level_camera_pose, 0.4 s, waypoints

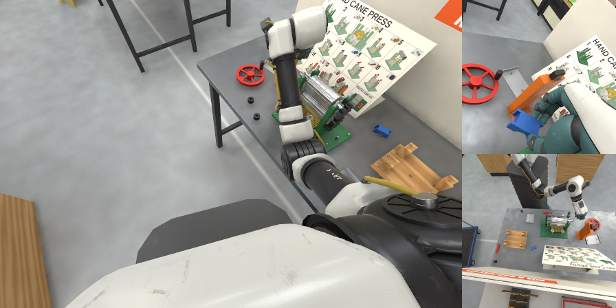R 200 458 578, 0 100 4, 33 -3 94, 20, tips 15 30 124, 24 65 125, 6 65 124, -10 43 56, -22 42 51. Base. Camera 638, 1 89 46, 100 -1 0
R550614395500600504533497594020t500500500i500500500m500500500r500500500l500500500 B500500500

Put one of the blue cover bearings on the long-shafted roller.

R561601390497600503486496599005t502522493i499488496m499490497l501500500
